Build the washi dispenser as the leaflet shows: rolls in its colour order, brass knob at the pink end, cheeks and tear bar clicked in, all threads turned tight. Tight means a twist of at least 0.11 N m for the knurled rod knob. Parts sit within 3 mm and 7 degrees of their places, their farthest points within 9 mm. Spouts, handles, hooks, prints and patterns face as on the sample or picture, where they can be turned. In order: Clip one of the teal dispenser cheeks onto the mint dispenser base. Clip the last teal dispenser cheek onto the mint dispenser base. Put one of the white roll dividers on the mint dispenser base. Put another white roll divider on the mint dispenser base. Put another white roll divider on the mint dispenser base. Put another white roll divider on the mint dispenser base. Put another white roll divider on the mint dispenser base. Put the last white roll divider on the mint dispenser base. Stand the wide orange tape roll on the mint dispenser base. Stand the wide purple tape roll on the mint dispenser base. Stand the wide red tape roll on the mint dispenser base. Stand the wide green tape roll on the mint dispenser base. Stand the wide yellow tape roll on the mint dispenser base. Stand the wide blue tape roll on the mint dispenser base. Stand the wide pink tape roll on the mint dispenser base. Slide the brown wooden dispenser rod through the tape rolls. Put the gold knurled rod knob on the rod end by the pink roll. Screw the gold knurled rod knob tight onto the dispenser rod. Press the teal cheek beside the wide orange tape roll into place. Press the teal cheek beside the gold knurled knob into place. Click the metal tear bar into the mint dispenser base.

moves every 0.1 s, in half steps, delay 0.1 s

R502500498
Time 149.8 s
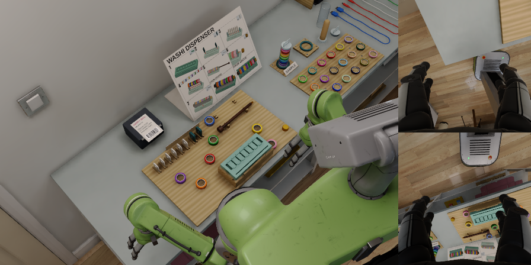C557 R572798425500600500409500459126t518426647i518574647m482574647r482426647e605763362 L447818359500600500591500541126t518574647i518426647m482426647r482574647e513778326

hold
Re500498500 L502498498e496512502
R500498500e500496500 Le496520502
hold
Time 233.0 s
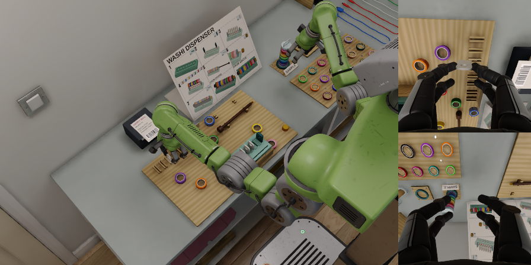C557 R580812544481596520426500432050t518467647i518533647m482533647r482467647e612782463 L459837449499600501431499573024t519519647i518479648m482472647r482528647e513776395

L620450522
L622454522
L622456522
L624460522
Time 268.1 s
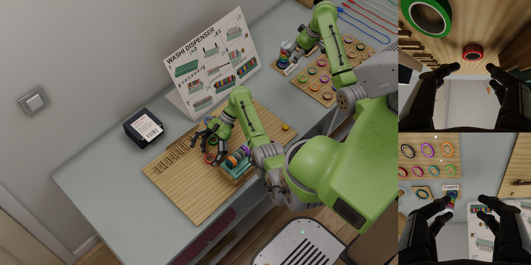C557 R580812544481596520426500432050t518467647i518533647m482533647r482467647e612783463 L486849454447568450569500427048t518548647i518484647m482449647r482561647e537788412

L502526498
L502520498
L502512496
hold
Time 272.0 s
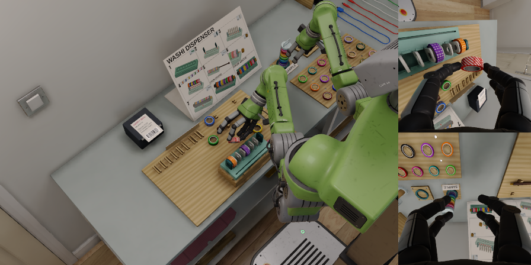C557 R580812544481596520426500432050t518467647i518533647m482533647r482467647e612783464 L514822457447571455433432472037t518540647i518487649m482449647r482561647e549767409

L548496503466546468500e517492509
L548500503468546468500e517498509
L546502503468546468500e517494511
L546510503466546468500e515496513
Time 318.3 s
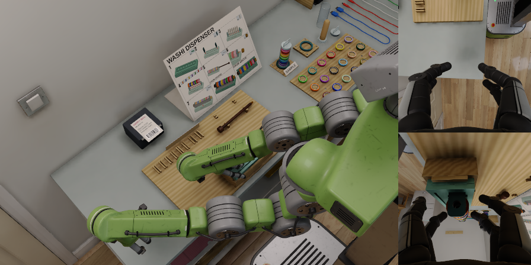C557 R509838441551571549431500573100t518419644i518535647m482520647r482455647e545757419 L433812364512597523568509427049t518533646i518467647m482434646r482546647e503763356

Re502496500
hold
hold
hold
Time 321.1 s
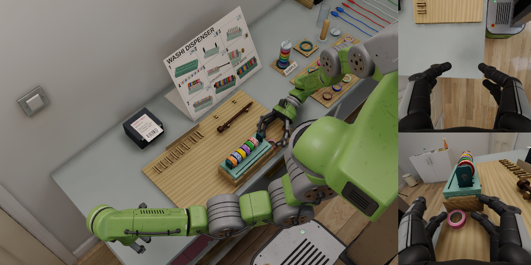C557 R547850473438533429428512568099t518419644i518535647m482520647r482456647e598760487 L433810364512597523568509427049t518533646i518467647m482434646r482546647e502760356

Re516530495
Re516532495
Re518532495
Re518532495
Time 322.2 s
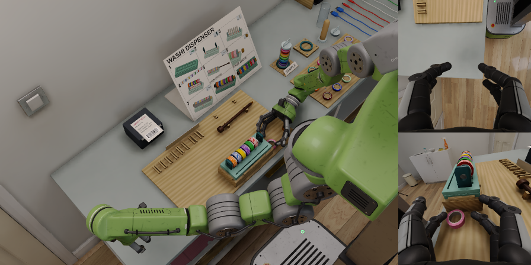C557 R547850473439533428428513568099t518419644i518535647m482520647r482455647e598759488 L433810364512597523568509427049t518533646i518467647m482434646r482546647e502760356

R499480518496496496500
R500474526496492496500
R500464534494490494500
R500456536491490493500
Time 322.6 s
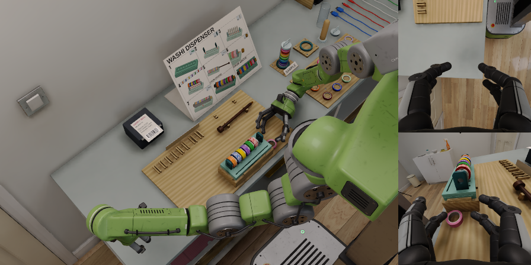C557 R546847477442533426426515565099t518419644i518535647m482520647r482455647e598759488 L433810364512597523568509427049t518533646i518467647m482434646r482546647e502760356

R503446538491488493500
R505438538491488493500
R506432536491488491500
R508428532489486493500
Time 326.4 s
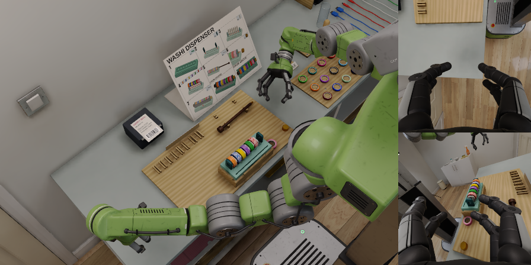C557 R549815494464527411418536544099t518419644i518535647m482520647r482455647e594746497 L433811364512597523568509427049t518533646i518467647m482434646r482546647e502761356

R483526519520506507500
R482538523525508508500 L504500498
R480540527529510508500
R480536531531510508500
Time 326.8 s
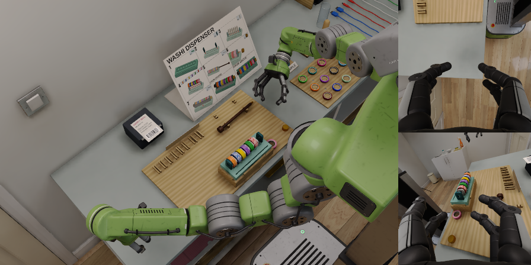C557 R545822499458538417419525552099t518419644i518535647m482520647r482456647e594748496 L433810364512597523568509427049t518533646i518467647m482434646r482546647e502761356

R478534536531510510500
R478534538529510510500
R479532540529512508500
R479528542529512508500
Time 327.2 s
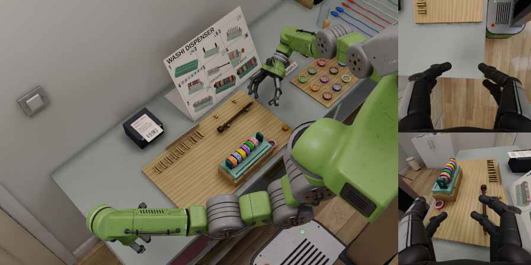C557 R540830506450551430421508561099t518419644i518535647m482520647r482456647e594748496 L433810364512597523568509427049t518533646i518467647m482434646r482546647e502761356

R481526541529510508500
R481524541529510508500
R483516539527510508500
R486512531520508507500
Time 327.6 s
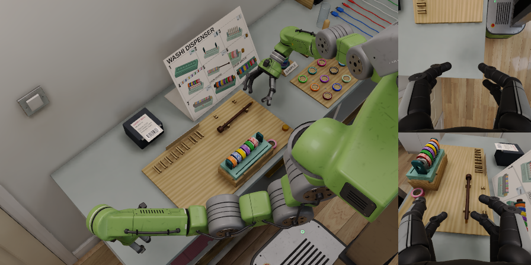C557 R535836516442560445426491567099t518419644i518535647m482520647r482456647e594748496 L433810364512597523568509427049t518533646i518467647m482434646r482546647e502761356

R493506518512504503500
hold
hold
hold
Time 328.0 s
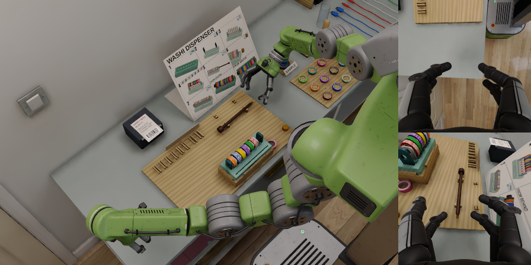C557 R533837520440563450428484567099t518419644i518535647m482520647r482455647e594748496 L433810364512597523568509427049t518533646i518467647m482434646r482546647e502761356

hold
hold
R502496498
R502494498
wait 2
R504496498
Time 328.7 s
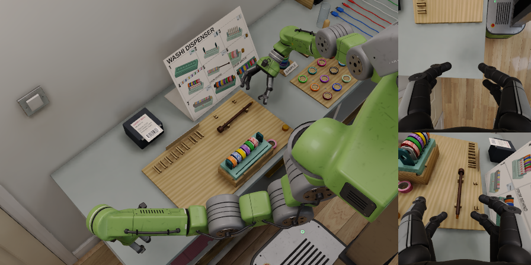C557 R533837520440563450428484568099t518419644i518535647m482520647r482455647e594747497 L433810364512597523568509427049t518533646i518467647m482434646r482546647e502761356

hold
R502492502
R495482516504500502500
R486470535510500503500
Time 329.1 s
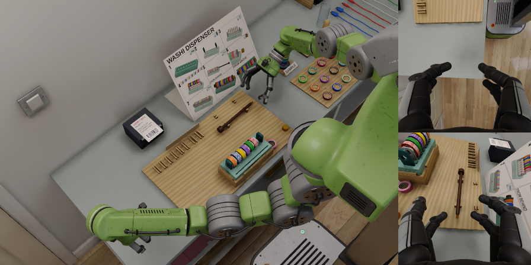C557 R533837520440563450428484568099t518419644i518535647m482520647r482455647e594747497 L433810364512597523568509427049t518533646i518467647m482434646r482546647e502761356

R479456550517500507500
R478446554517500509500
R476438558519500509500
R478438556519500509500e498498502
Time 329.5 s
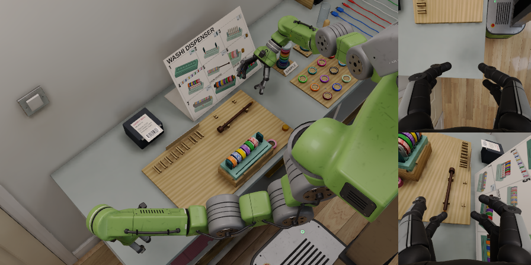C557 R529829530438565456429475566099t518419644i518535647m482520647r482455647e594746497 L433810364512597523568509427049t518533646i518467647m482434646r482546647e502761356

R478434554519500509500e498500500
R479434550519500509500e497484508
R479430552519500509500e493470513
R481430549519500509500e493464515
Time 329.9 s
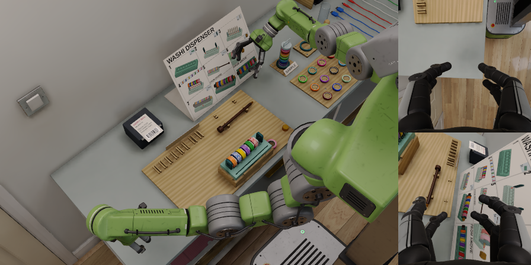C557 R524816542434566465430463561099t518419644i518535647m482520647r482455647e593745498 L433811364512597523568509427049t518533646i518467647m482434646r482546647e502762356

R481428547519500509500e491454517
R483426543519500509500e491440519
R488440533514500505500e493450515
R492454523512500503500e496478506
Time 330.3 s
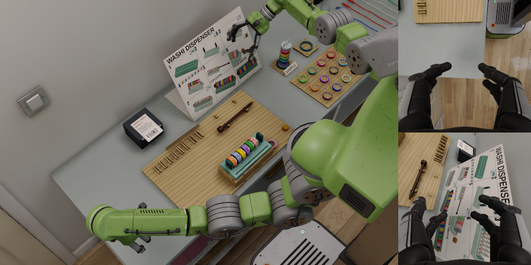C557 R519802553430567474433451555099t518419644i518535647m482520647r482455647e592736501 L433810364512597523568509427049t518533646i518467647m482434646r482546647e502762356

R497476510
hold
hold
hold
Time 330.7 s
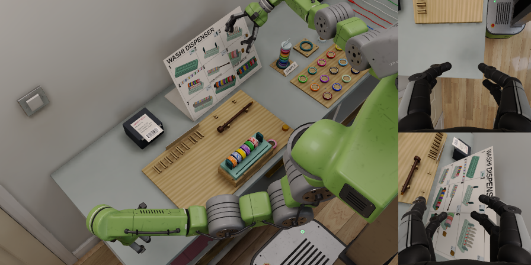C557 R518796557429567477433447553099t518419644i518535647m482520647r482455647e591732502 L433810364512597523568509427049t518533646i518467647m482434646r482546647e502762356

hold
R504492494500500502500
R505486492
R511482481e510558473
R516480467
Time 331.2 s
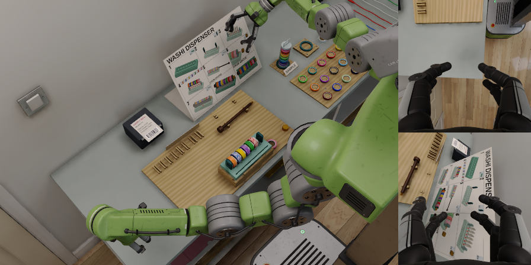C557 R518795557429566477434447553099t518419644i518535647m482520647r482455647e592732502 L433810364512597523568509427049t518533646i518467647m482434646r482546647e502762356

R524482444
R531480430498500500500
R535488423492502499500
R533498426488504499500
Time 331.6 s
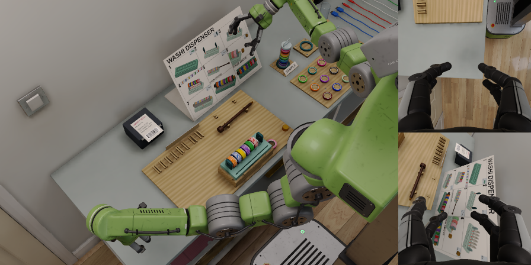C557 R522792547429567478434447553099t518419644i518535647m482520647r482455647e597750490 L433810364512597523568509427049t518533646i518467647m482434646r482546647e502762356

R535516417480506495500
R538532407476506494500
R536550405472508494500
R534564408470508494500
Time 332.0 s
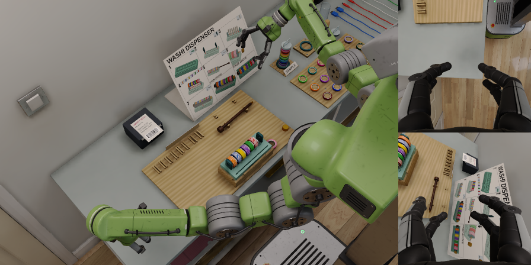C557 R528794530430566474435456562099t518419644i518535647m482520647r482455647e603759476 L433810364512597523568509427049t518533646i518467647m482434646r482546647e502762356

R530572412469508492500
R530572414471508492500
R528572416471510492500
R528574416471510492500
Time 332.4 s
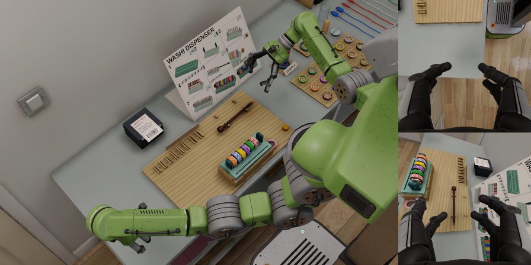C557 R534807512431564465438473573099t518419644i518535647m482520647r482455647e608767462 L433810364512597523568509427049t518533646i518467647m482434646r482546647e502762356

R528572416471508492500
R529570418472508494500
R525560430476508494500
R520546447482506495500
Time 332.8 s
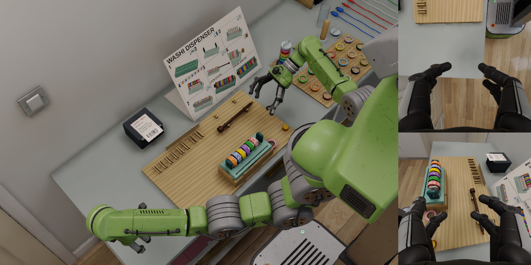C557 R540822494432560458442492581099t518419644i518535647m482520647r482455647e613773451 L433810364512597523568509427049t518533646i518467647m482434646r482546647e502762356

R512524471490504497500
hold
R502500500
hold
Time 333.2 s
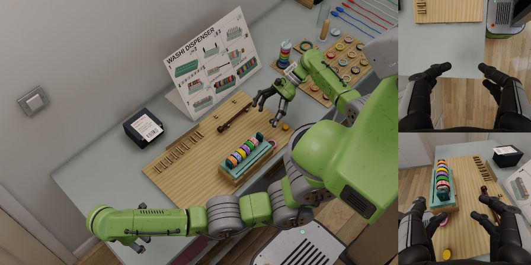C557 R542829487432558455445501584099t518419644i518535647m482520647r482455647e615775446 L433810364512597523568509427049t518533646i518467647m482434646r482546647e502762356

hold
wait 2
R502500502
hold
hold
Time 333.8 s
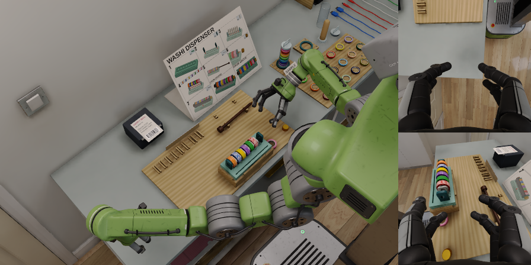C557 R542829487432558455445501583099t518419644i518535647m482520647r482455647e615775446 L433810364512597523568509427049t518533646i518467647m482434646r482546647e502762356

hold
R509508487e505516488
R516522473
R525538452
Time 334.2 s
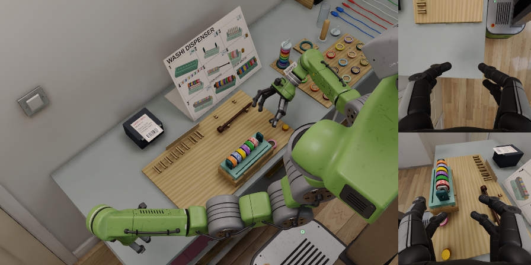C557 R542829486432558455445500583099t518419644i518535647m482520647r482456647e615776446 L433810364512597523568509427049t518533646i518467647m482434646r482546647e502762356

R528548438
R531554432
R530550436
R523538452
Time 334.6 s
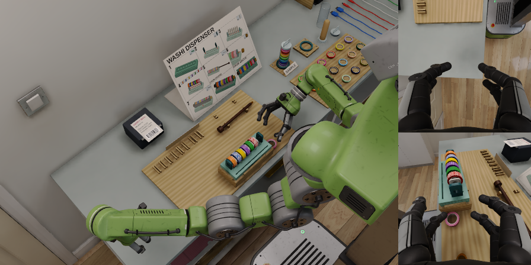C557 R547839475432558455445501583099t518419644i518535647m482520647r482455647e619780436 L433810364512597523568509427049t518533646i518467647m482434646r482546647e502762356

R516526469
R509512485
hold
R502500500
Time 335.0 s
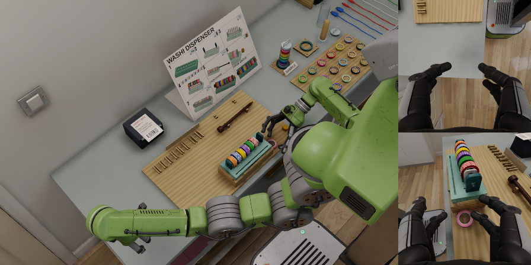C557 R550845467432558455445500584099t518419644i518535647m482520647r482455647e622781430 L433811364512597523568509427049t518533646i518467647m482434646r482546647e502762356

hold
Rt500506502i500511500m500508500r500508500
Rt500508502r500512500
Rt500508502m500508500
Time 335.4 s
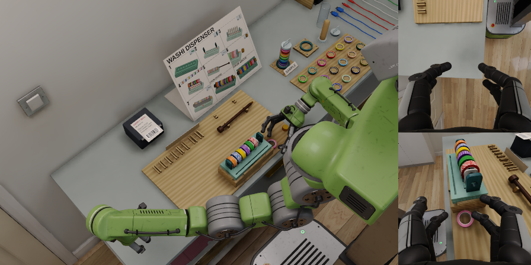C557 R550845467432558455445501583101t518423646i518540647m482523647r482459647e622782430 L433810364512597523568509427049t518533646i518467647m482434646r482546647e502762356

Rt500506501m500508500
Rt500503500
hold
hold
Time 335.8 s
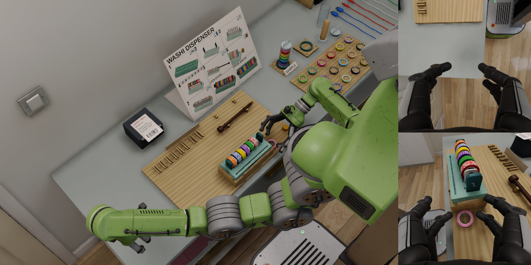C557 R550845467432558455445501583099t518431647i518545647m482532647r482467647e622782430 L433811364512597523568509427049t518533646i518467647m482434646r482546647e502762356

hold
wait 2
R502512500500500502500e500516500
R500526498
R500530498
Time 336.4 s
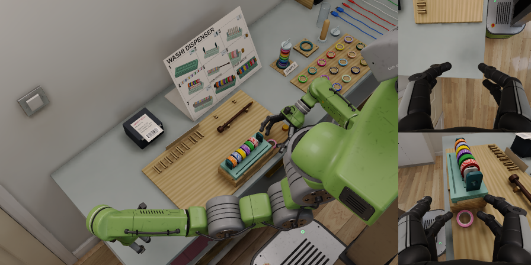C557 R550847467432557455445500583099t518430646i518545647m482533647r482467647e622782430 L433811364512597523568509427049t518533646i518467647m482434646r482546647e502763356

R502528500
R504526500
R504522500
R502512500
